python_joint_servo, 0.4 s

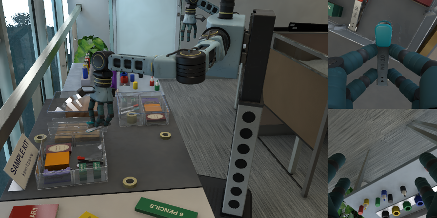R joints 118 107 -89 135 105 -115 -49, 271 -388 1061, 0 0 -100, 17 98 0, 90, tips 19 -53 131, 19 53 131, -19 53 131, -19 -53 131. L joints 72 88 -77 101 -102 85 -25, 419 510 925, 4 17 -98, 79 -61 -7, 9, tips 19 14 131, 19 -12 131, -19 -12 131, -19 13 131. Torso joints 682. Base. Camera -33 1424 1451, 21 -88 -42, -97 -25 4
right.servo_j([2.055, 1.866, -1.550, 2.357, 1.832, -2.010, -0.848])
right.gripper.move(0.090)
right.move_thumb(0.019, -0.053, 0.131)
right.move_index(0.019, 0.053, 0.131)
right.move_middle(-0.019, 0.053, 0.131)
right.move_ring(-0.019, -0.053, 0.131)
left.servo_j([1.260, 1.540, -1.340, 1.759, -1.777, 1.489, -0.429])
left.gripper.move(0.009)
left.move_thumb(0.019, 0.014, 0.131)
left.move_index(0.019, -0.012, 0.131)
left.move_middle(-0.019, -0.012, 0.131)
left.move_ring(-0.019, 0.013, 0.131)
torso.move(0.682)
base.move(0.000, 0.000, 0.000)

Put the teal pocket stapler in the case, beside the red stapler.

right.servo_j([2.054, 1.865, -1.550, 2.357, 1.832, -2.010, -0.848])
right.move_ring(-0.019, -0.054, 0.131)
left.servo_j([1.174, 1.563, -1.389, 1.604, -1.787, 1.233, -0.957])
left.gripper.move(0.000)
left.move_thumb(0.019, 0.004, 0.127)
left.move_index(0.019, 0.003, 0.124)
left.move_middle(-0.019, 0.003, 0.124)
left.move_ring(-0.019, -0.003, 0.123)
base.move(0.000, 0.000, 0.001)
